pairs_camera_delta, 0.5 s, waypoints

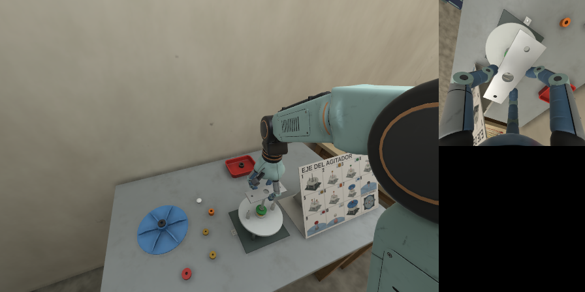R 163 154 612, 3 80 59, -34 -55 76, 50, tips 0 -35 148, 26 19 146, -26 19 146. Base. Camera 721, 0 -79 -61

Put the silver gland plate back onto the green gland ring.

position x=+0 y=+42 z=+34 rotation rx=+0.6 ry=+0.0 rz=-0.1 grip=-14 thumb thumb_x=+0 thumb_y=+26 thumb_z=-10 index index_x=-7 index_y=-17 index_z=-5 middle middle_x=+5 middle_y=-17 middle_z=-4
